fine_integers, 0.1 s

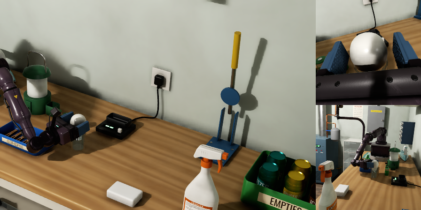R 556 4 110, 29 95 15, 96 -29 2, 78. Camera 1510 -1337 1062, -38 80 -47, 88 47 8
55593,379,11019,-12865,-9758,-15222,7838

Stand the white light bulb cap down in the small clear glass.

55394,-26,11418,-12869,-9756,-15220,9400
